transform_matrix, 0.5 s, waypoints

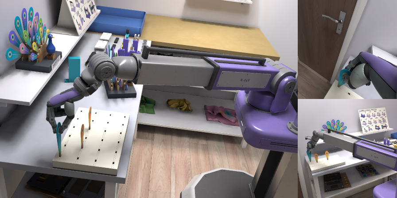R 799 453 106, 0 31 -95, 100 9 3, 0, tips 15 41 121, 24 54 121, 6 53 122, -8 30 72, -17 31 62. Base. Camera 535 1206 698, 1 -86 -51, -99 -7 11
matrix: -0.098 0.995 0.002 0.799 0.946 0.092 0.311 0.453 0.309 0.033 -0.951 0.106; gripper: 0.000; thumb: 0.015 0.041 0.121; index: 0.024 0.054 0.121; middle: 0.006 0.053 0.122; ring: -0.008 0.030 0.072; little: -0.017 0.031 0.062
base: 0.000 0.000 0.000

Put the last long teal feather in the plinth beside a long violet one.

matrix: -0.089 0.996 -0.003 0.799 0.950 0.086 0.300 0.452 0.299 0.024 -0.954 0.146; thumb: 0.016 0.055 0.115; index: 0.023 0.049 0.119; middle: 0.005 0.045 0.119; ring: -0.008 0.029 0.065; little: -0.016 0.031 0.057
